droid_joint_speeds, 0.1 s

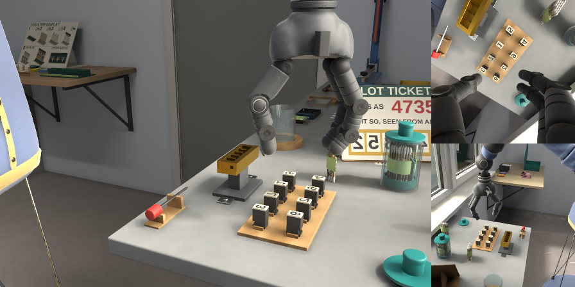R joints 125 19 -117 108 -67 27 161, 703 -13 136, -1 -1 -100, 96 27 -1, 73, tips 0 -55 177, 15 41 178, -15 41 178. Torso joints 503. Camera 669 -582 311, -16 94 -31, 99 16 -2

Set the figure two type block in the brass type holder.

[-0.18, -0.03, 0.01, -0.02, 0.00, -0.16, 0.49, 0.66, 0.000, 0.046, 0.000, 0.000, -0.035, 0.000, 0.000, -0.035, 0.000, -0.001]
